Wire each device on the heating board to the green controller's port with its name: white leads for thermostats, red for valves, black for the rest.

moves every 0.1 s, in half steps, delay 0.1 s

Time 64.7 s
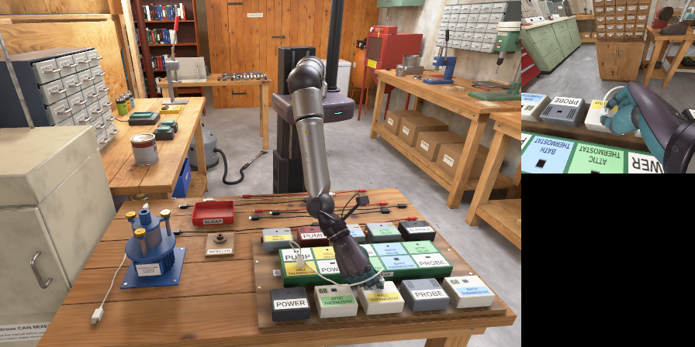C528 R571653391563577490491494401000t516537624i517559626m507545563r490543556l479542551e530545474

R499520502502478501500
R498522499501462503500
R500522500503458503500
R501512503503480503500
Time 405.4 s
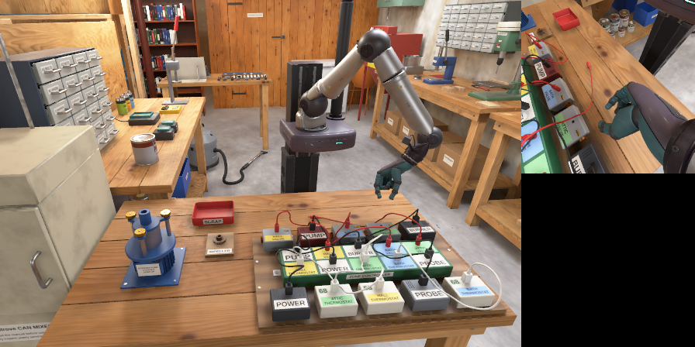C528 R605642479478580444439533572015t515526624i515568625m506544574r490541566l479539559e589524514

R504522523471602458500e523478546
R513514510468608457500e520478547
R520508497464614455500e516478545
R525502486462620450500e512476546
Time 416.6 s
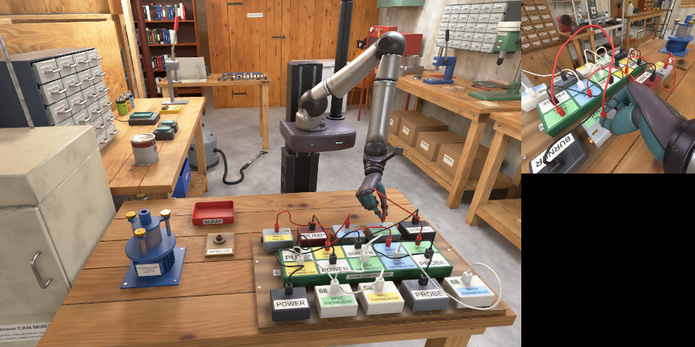C528 R596645457533577445417495444003t516533624i516558626m507544565r490543558l479541552e608527530

R497510501
R497512501
R497514501
R499516502
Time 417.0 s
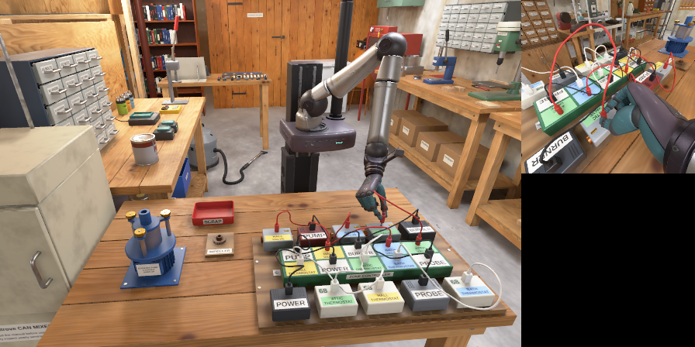C528 R595647457531578446417494444003t516533624i516558626m507544565r490543558l479541552e609528530

R499512502
hold
Rt499508497i501493498
Rt499509497i501492497m500500499r500500499
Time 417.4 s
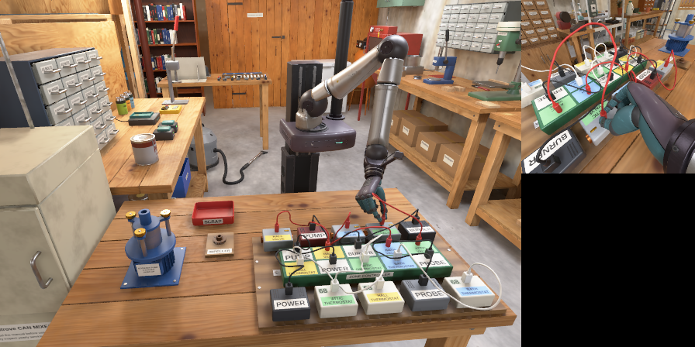C528 R596649457531578446417494444002t517533625i516557625m507544565r490543558l479541552e610529529

Rt499510497i501490497m500501498l500500499
Rt499511496i501489496
Rt499513496i502488496r500501499
Ri502487495
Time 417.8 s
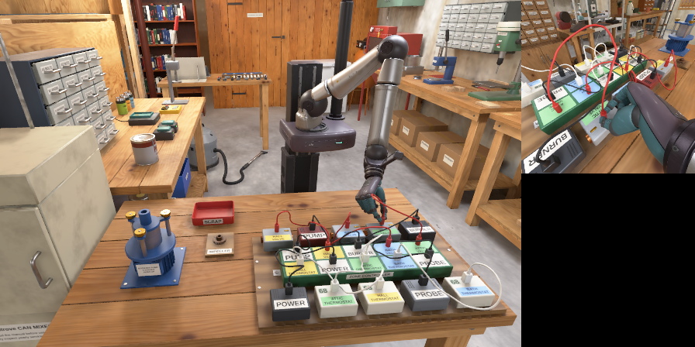C528 R596649457531578446417494444002t516534624i516557625m507545563r490542557l478541551e610530529

hold
hold
Rt501521492i504480492
Rt502528487i505473486
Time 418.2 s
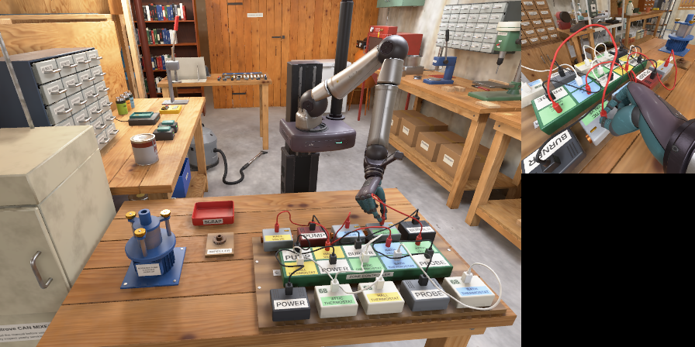C528 R596649457531578446417494444002t516534624i516557625m507545563r490543556l478541551e610530529

R499506504500506500500t502529487i504472486
R499508502499512502500t502529487i500472485
R500514504499526502500
R505516504500536500500t504528487
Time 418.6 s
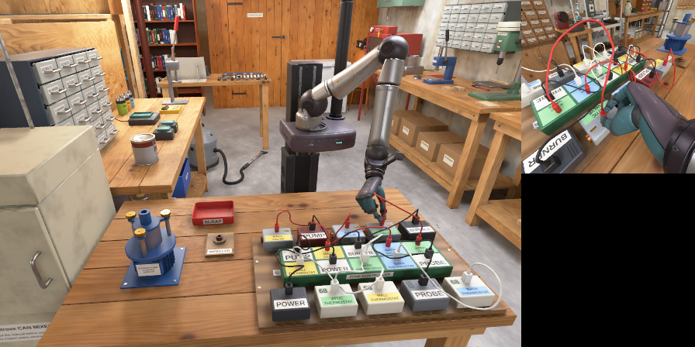C528 R596650457530578445416494446000t515535623i517556625m507545563r490543556l478541551e611530529

R505516504500544500500e524524510
R507516505503546499500e512520496
R505514504503548499500
R505512504503542499500
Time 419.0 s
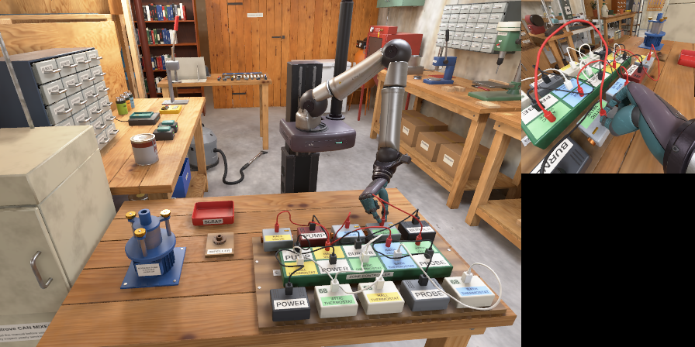C528 R596651457516578439406494467000t516536623i517557625m507545563r490543556l478541551e614533531

R501512503502516501500
R498510499502486501500
R494504498502464501500
R493498497502456501500
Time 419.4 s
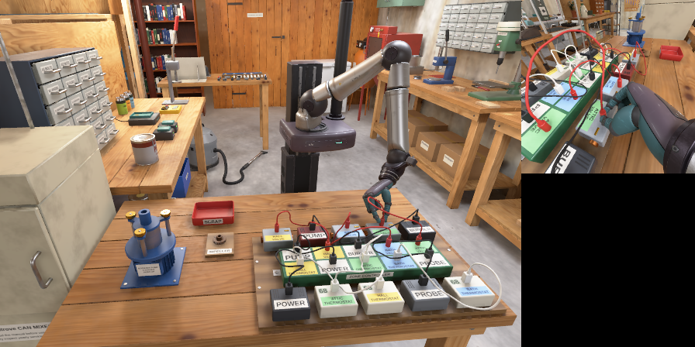C528 R596652457508578438402494479000t517536623i517557625m507545563r490543556l478541551e614534529

R491494494502456501500
R493494495502462501500e507498516
R494494498501474498500e503498508
hold
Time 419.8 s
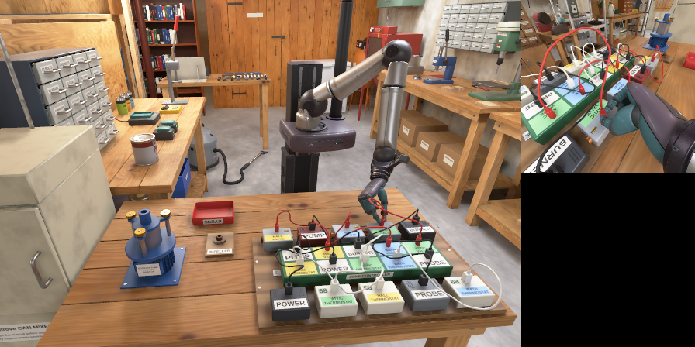C528 R596651457523578442410494456000t517536623i517557625m507545563r490543556l478541551e616533533

R497496501
hold
hold
hold
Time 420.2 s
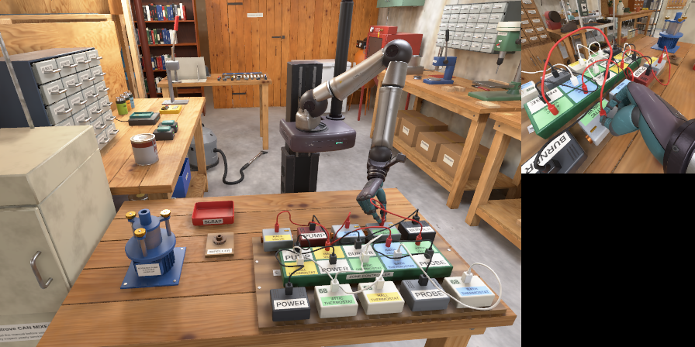C528 R596651457527578444413495451000t516536623i517557625m507545563r490543556l478541551e616533533

R497498501
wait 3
Rt501517494i503482493
Rt500503499i500497499
R497496501t500498500i499502500
Rt500496500i499503500
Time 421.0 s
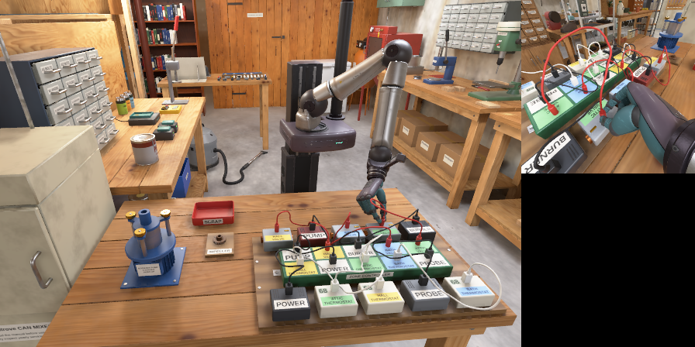C528 R595651457527578444413494451001t516535624i518557626m507545563r490543556l478541551e616533533

Rt500493500i499508500m500500502r500499501l500499501
Rt500491500i499510499m500501504r500499502l500499504
Rt499494501i499507500m500499505r500499503l500499503
Rt499498501m500498507r500498507l501499506
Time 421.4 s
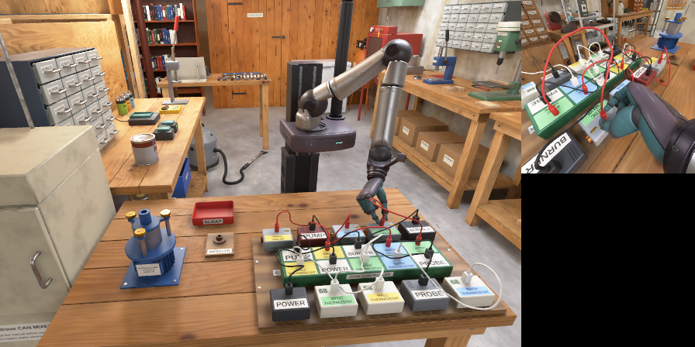C528 R596651457527578444413494451009t516530624i516563626m507545564r490543557l478541552e616533533

Rl501499504
Rm500499505l501499504
R498492506r500500502
R492478514r500500502
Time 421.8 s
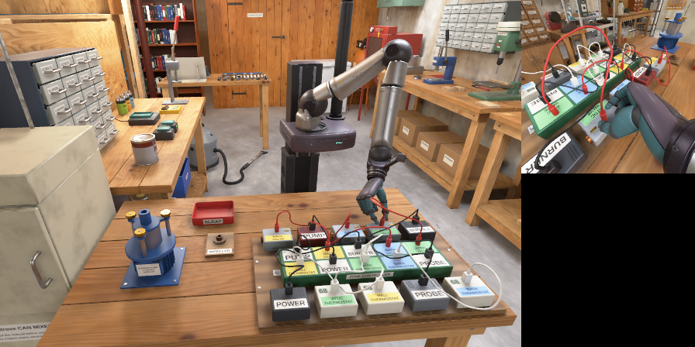C528 R595651457527578444413494451015t515526625i515568626m507543572r490540564l479539558e616533533

R486458529m499501501l500500501
R481434548
R479418569
R480406587
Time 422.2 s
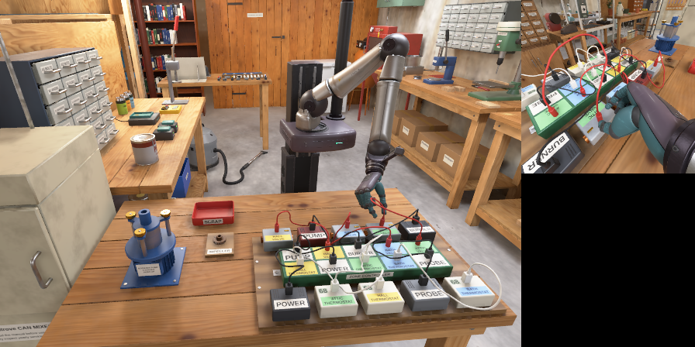C528 R594645461527578444413494451015t515526625i516568626m506544574r490540566l479539559e613527538

R483404601
R485402608
R487406609
R490414601
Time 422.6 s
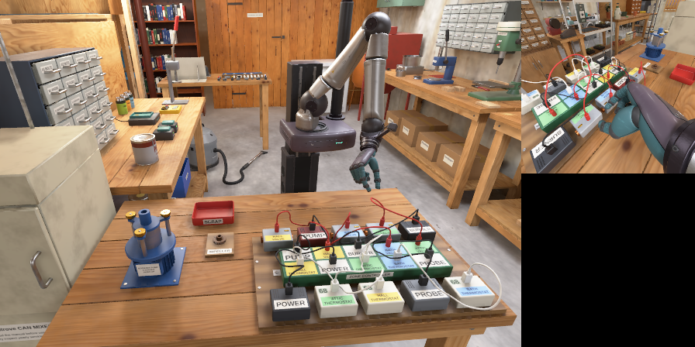C528 R592628477527578444413494451015t515526625i516568626m506544574r490540566l479539560e598510553

R490426589
R492438574
R493450560
R496462543
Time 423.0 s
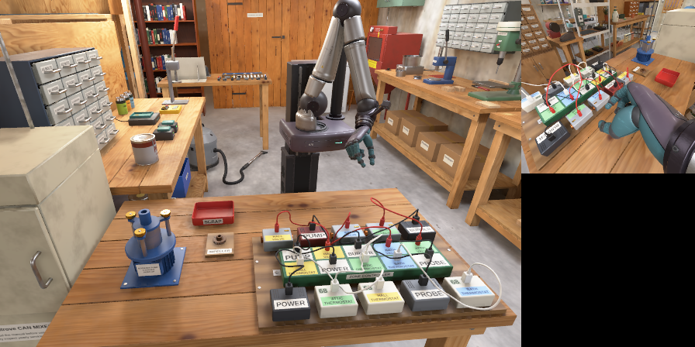C528 R590615493527578444413494451015t515526625i516568626m506544574r490540566l479539560e574499564

R497474529
R498486516
hold
hold
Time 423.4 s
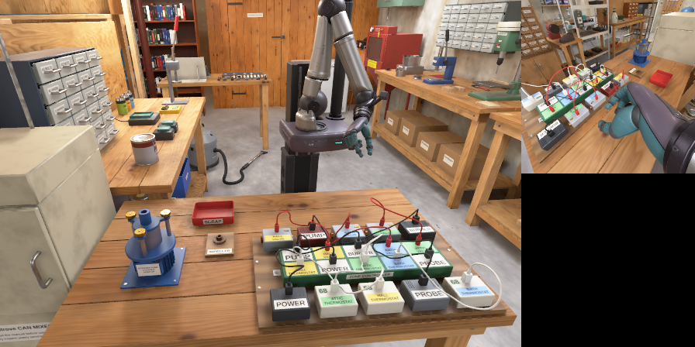C528 R590610499527578444413494451015t515526625i516568626m506544574r490540566l479539560e563496567

hold
hold
hold
R496500499
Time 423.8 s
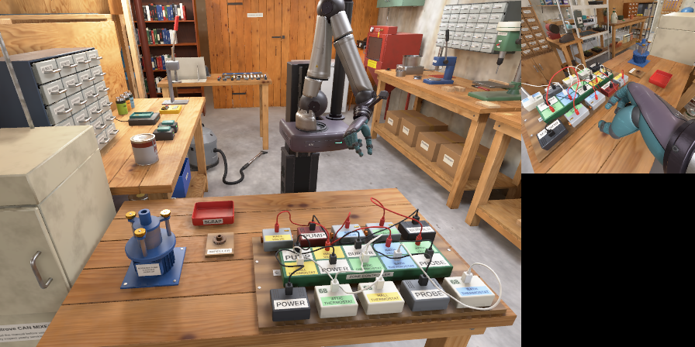C528 R590610499527578444413494451015t515526625i516568626m506544574r490540566l479539560e563496567

hold
R496500499
hold
hold
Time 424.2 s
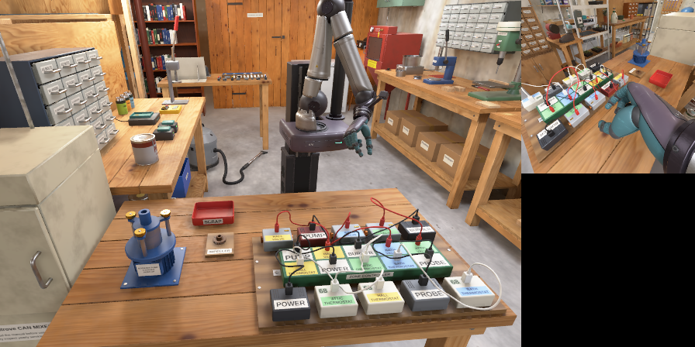C528 R590610499527578444413494451015t515526625i516568626m506544574r490540566l479539560e563496567

done
